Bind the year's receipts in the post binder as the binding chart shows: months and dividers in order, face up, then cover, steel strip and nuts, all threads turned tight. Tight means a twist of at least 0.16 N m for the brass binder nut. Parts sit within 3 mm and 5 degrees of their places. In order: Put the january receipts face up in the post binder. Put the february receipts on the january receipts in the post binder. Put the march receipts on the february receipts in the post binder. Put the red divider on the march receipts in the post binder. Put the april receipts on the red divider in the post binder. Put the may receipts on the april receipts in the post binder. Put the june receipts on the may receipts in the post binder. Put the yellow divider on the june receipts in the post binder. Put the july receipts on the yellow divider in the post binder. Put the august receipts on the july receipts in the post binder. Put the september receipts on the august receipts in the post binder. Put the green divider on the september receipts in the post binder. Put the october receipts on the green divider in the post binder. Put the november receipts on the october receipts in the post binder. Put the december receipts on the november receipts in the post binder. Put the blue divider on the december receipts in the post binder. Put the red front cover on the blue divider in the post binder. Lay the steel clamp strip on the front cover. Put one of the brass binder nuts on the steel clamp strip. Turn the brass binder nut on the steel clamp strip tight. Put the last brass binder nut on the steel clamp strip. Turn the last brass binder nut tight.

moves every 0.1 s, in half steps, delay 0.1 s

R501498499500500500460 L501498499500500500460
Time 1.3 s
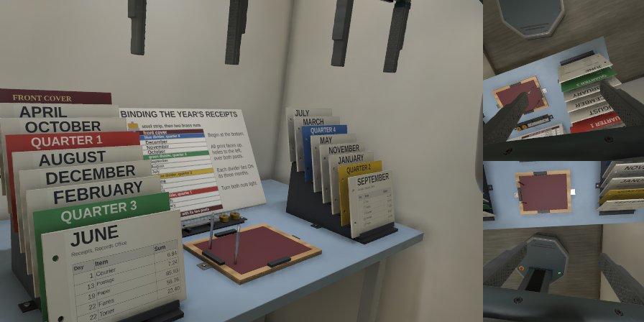C513 R556495445500600500586500552128e637439466 L480499394500600500414500448128e426443329

R493508493500504506460 L500506508507504502460
R478524485498512513460 L497518527515512505460
R458544474496522522460 L494534551529524509460
R440560463493528531460 L492544572540534512460
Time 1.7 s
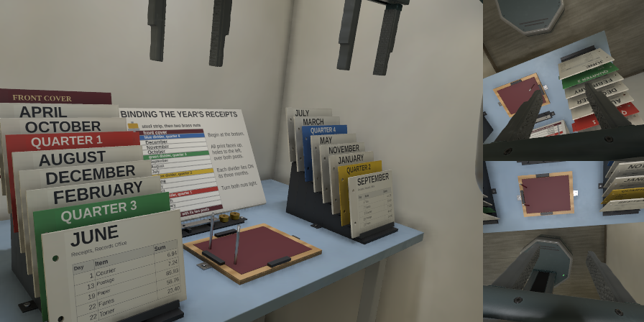C513 R552498443494600499588505546053e637442467 L479501398498600508411502454048e425445329

R428570452488534540460 L491552589552544516466
R417576443480540547500e513574515 L493554600558552520500
R413576436473540551500 L499550603563556522500
R412574431469540552500 L504546601564560523500
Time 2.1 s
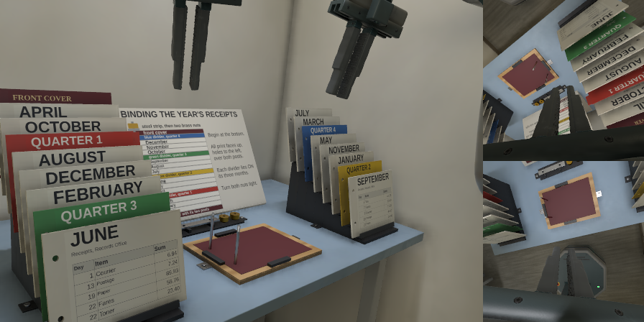C513 R541509436473596495592527528013e638449468 L478510412495594534403503477014e423453328

R414570432463536552500 L511540593562560525500e482580462
R417564432460534552500 L512536583562562527500e487582458
R420558432456528550500 L519532569561562529500
R426554432455524549500 L524528554561562532500
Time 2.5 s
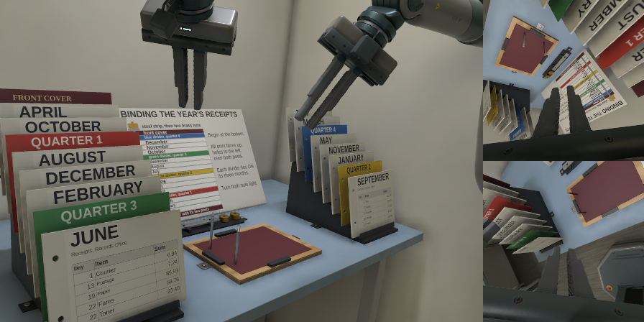C513 R524523423441579484581559496013e640472471 L479518429502572569402488515014e420469321

R433548431455520549500 L534522534558562534500
R441542432455516546500 L543516515557562537500
R450536429455512546500e522658462 L550512498556562538500
R459530427455508546500e524658449 L552512486554562540500
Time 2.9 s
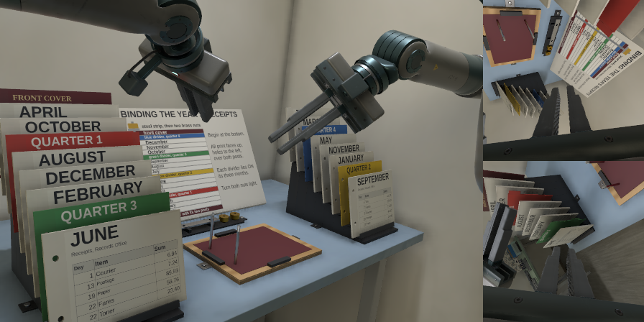C513 R514530413423559474564572474013e642492468 L484521434515551584415463538014e420479314

R466526423455506546500e526660436 L554512476552562542500
R473522422454504544500 L554510470550562544500
R482518423452502543500 L554510465549562542500
R488514427451502541500 L553512460547562544500
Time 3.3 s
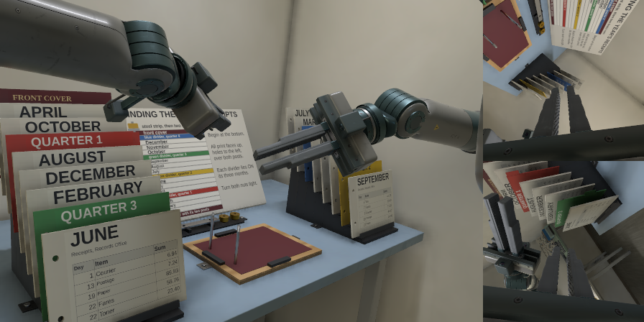C513 R508535400411529465544576452013e645518459 L493523431537532587445432548014e420487304

R495510432447502540500 L552512456546562545500
R503508438440502538500 L548514452544562546500
R511506447434502535500 L545514449543562545500
R517506456428502530500 L544516447541562546500
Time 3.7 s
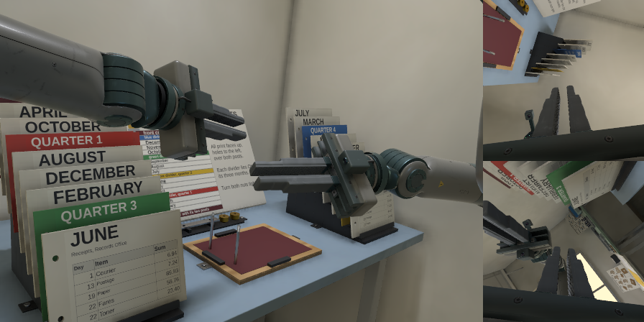C513 R507537388408492462526561425013e650543440 L502526422563522575488408537014e420487301

R522506464424500526500 L544518447539564546500
R526506472419500524500 L541520447536566549500e497470538
R528506477417498521500 L537520448533566549500e497462548
R529508482414498521500 L533522449530566551500e500458557
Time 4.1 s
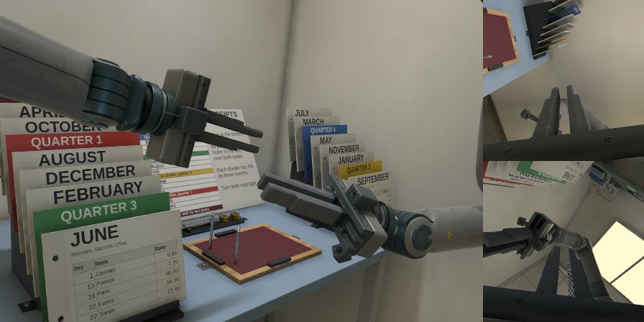C513 R510538383410467470520529406013e650551433 L508529414579526556521404516014e419484304

R529506487414498521500 L528522451527566551500e502450565
R530508492414498521500 L524524452525566552500e505446568
R530512495414496521500 L520524453524566551500e507440574
R529514496414496521500 L515522457523566552500
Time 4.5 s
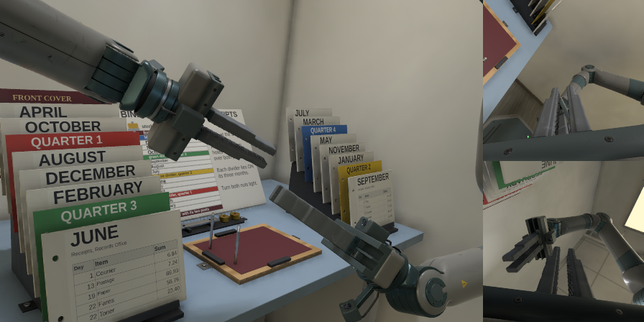C513 R515540381416447492521482404013e649560421 L513533406585544529549414486014e419476313

R527518497415498522500 L512522460520566552500
R527522500414500524500 L509522462518566553500
R524526500418500522500 L503520465517562552500
R521528500422502521500 L499516469516558548500
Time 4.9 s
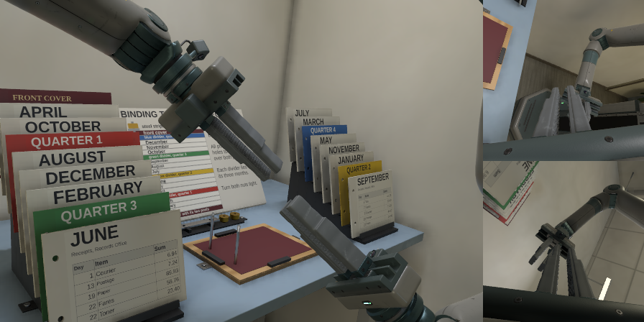C513 R519543381423439520528440425013e646569406 L514537399574567505561435455014e422465326

R518524500435502518500 L496512474512550540500
R516522499447502516500 L495510480509542535500
R513516499464502511500 L496506487506528524500e522460542
hold
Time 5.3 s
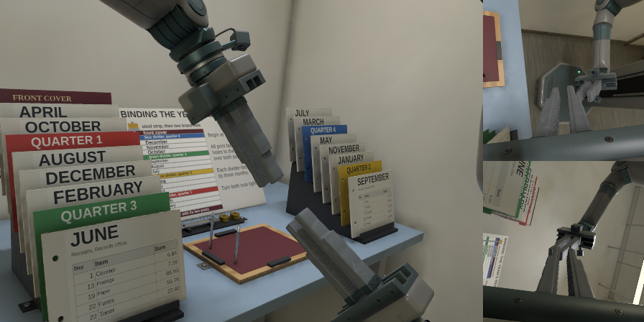C513 R522547381430443543535420451013e644574392 L513539395556582491558453433014e426455337

hold
L501498499
hold
hold
hold
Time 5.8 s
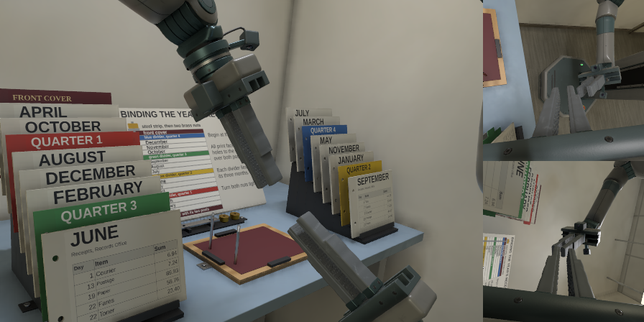C513 R522548381431445546536418456013e643575388 L513540395553584490557456431014e428452340

hold
L504498499
R504498499 L506496497
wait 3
L503498500500502500500
R501498499 B503497501
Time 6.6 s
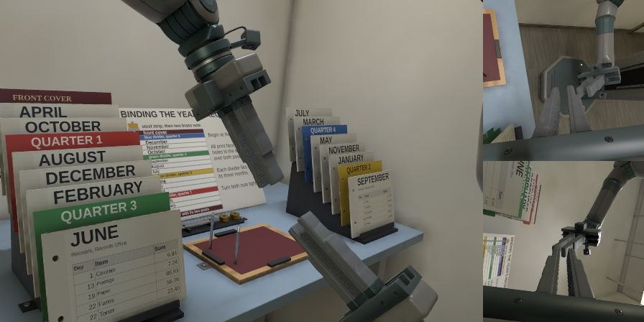C513 R522548381431445546536418456013e644575388 L514539394553584490557456431014e428451340

B511490502
B522481504
R504500507499500501500 B532473506
B540467508
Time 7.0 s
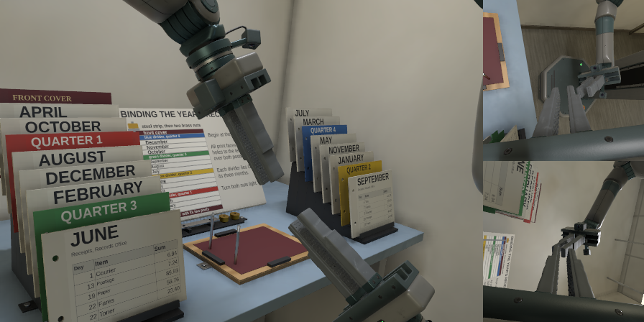C513 R523548385430445546536418455013e644575395 L514539399553584490557456430014e429452346

L503500503 B544463508
B545462508
B543464508
B538468508
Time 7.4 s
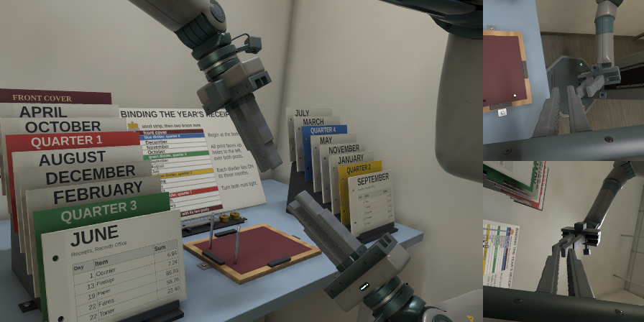C513 R525548412429445544538418457013e646575427 L516540426553584491559456432014e433452371

B530474506
B520483504
B509492502
hold
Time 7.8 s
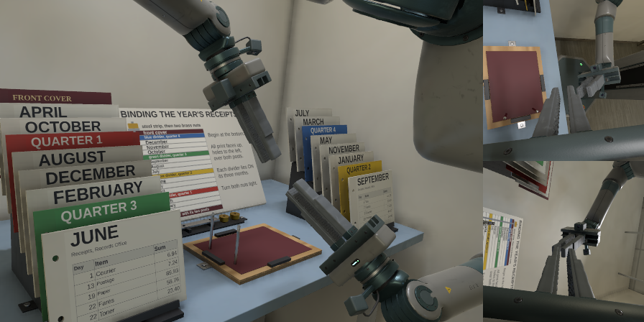C513 R527548426429445543538418458013e647575439 L517540440553584491560455433014e434451381

hold
hold
hold
hold
